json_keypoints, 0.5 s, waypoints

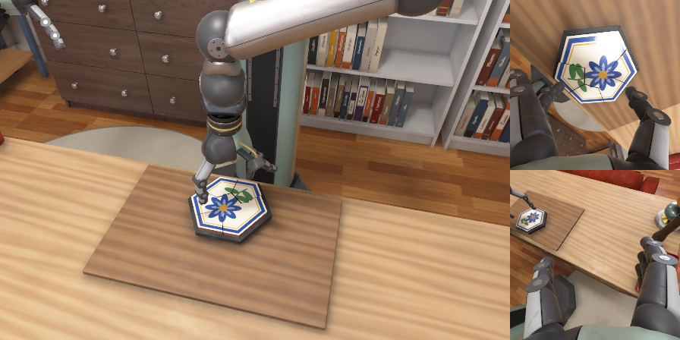R 461 -330 270, 61 46 -64, 60 -80 0, 126, tips 0 -75 145, 23 74 147, 0 74 147, -23 74 147. L 510 154 93, 2 -1 -100, 86 -52 2, 94, tips 0 57 146, 23 -99 133, 0 -55 147, -23 -100 132. Base. Camera 1019 418 693, -66 -27 -70, -37 93 0
{"right": {"points": [387.2, -385.6, 347.1, 416.8, -271.9, 270.1, 504.7, -388.6, 270.1], "thumb": [0.0, -75.3, 145.1], "index": [23.0, 73.7, 146.7], "middle": [0.0, 73.7, 146.7], "ring": [-23.0, 73.7, 146.7]}, "left": {"points": [508.2, 155.9, 212.8, 559.1, 124.7, 94.0, 461.3, 183.7, 91.6], "thumb": [0.0, 57.1, 145.6], "index": [23.0, -98.8, 132.5], "middle": [0.0, -54.8, 147.1], "ring": [-23.0, -99.7, 131.8]}, "base": [0.0, 0.0, 0.000]}

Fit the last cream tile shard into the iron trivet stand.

{"right": {"points": [386.4, -385.3, 347.5, 416.1, -271.7, 270.4, 504.0, -388.4, 270.6], "index": [23.0, 73.6, 146.8], "middle": [0.0, 73.6, 146.8], "ring": [-23.0, 73.6, 146.8]}, "left": {"points": [455.3, 169.1, 264.1, 533.4, 131.9, 162.9, 438.3, 190.6, 133.8], "thumb": [0.0, 57.8, 144.9], "index": [23.0, -101.1, 131.1], "middle": [0.0, -56.2, 147.0], "ring": [-23.0, -103.0, 129.5]}, "base": [-0.1, 0.0, 0.000]}
